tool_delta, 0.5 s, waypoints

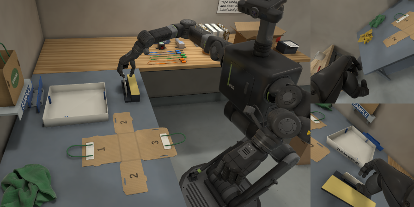R -121 673 1209, 0 100 -1, -97 0 -24, 23, tips 15 28 124, 24 66 125, 6 66 125, -10 40 66, -21 39 60. L 250 594 474, 0 100 0, 93 0 38, 18, tips 17 -24 107, 17 -70 107, 6 -44 75, -10 -40 66, -22 -39 60. Base. Camera 799, 3 58 82, 100 -5 0

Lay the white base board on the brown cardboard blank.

R469509504499499505499t500500500i500501500m501500500r500500500l500500500 L500500500500500500501t500500500i500500500m499500500r500500500l500500500 B500500500
